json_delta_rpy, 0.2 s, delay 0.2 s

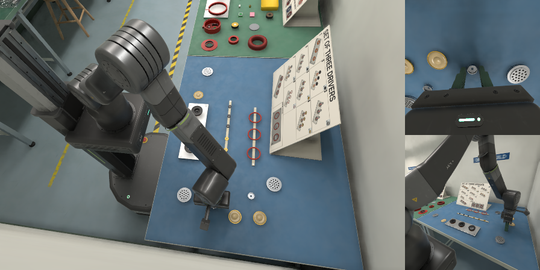R 493 -292 17, 0 0 -100, -100 0 0, 31. Base. Camera 551 -449 840, -14 46 -88, 99 13 -9

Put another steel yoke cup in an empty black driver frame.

{"arm": {"grip": 0.16}}
